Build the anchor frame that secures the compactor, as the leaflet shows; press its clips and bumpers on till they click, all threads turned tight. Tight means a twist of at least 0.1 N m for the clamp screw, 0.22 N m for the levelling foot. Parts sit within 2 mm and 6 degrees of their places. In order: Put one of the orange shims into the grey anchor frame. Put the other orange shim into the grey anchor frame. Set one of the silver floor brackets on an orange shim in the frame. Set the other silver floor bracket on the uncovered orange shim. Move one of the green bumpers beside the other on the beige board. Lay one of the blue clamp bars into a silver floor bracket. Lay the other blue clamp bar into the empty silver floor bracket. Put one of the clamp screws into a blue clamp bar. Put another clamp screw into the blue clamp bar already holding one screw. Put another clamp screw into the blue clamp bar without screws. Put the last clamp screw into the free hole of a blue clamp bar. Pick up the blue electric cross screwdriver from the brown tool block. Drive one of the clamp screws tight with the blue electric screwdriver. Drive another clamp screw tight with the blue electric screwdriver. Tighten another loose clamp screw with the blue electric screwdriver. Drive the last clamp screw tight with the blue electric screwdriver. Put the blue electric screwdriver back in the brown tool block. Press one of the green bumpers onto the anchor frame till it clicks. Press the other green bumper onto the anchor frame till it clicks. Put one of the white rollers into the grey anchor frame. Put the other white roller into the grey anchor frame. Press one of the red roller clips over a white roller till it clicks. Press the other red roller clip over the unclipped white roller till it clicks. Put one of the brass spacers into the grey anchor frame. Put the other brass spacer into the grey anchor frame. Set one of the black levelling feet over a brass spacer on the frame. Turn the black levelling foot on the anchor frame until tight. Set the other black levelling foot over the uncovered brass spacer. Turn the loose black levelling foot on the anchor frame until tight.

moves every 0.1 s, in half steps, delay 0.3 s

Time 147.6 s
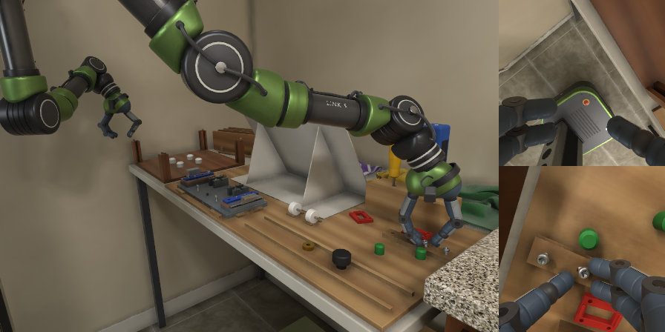C516 R583581396500600500410500543014t500484646i512515647m488515646e488497384 L389551536500600500599500489040t500529629i512472631m488472631e366519456

R498498500
R494498499
R492498499
hold
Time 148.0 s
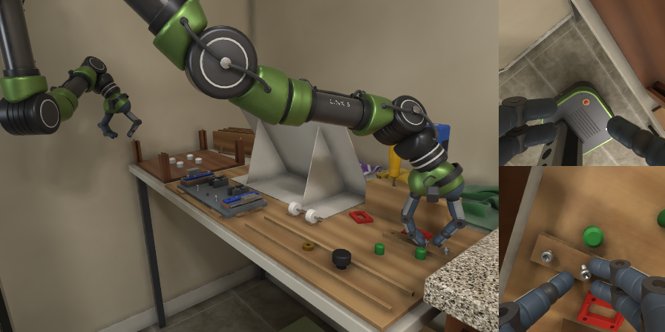C516 R584581396500600500410500543014t500484646i512515647m488515646e489496384 L389551536500600500599500489040t500529629i512472631m488472631e366519456

hold
hold
R496498501t500502500i500498500m500499500
R495496503t500506500i500495500m500496500
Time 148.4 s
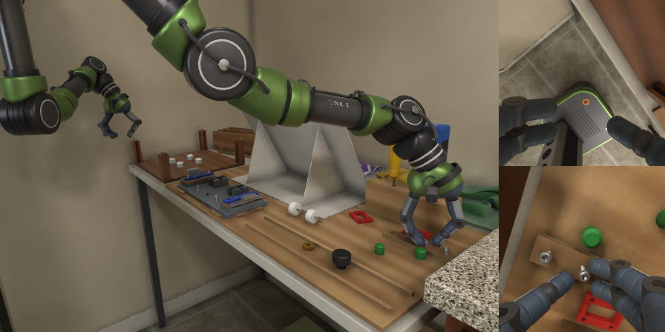C516 R584581396500600500410500543014t500484646i512515647m488515646e488497384 L389551536500600500599500489040t500529629i512472631m488472631e366519456

Ri500495500
Rt500506500i500495500m500495500
Rt500501500i500494500m500495500
Ri500499499m500495500
Ri500500499m500495500
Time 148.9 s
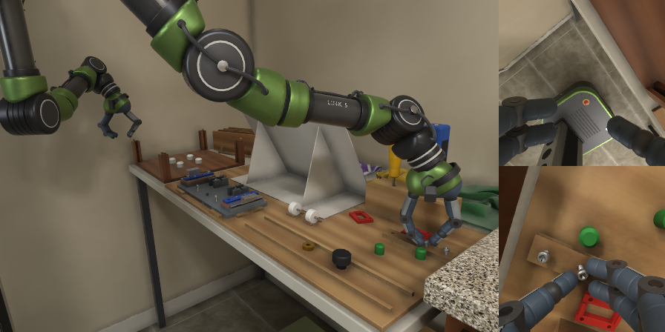C516 R583581397500600500410500543006t500488646i512511647m488512646e488498384 L389551536500600500599500489040t500529629i512472631m488472631e366519456

Rt500504499i500496499m500500499
Rt500505498i500495499m500500499
hold
R498498498
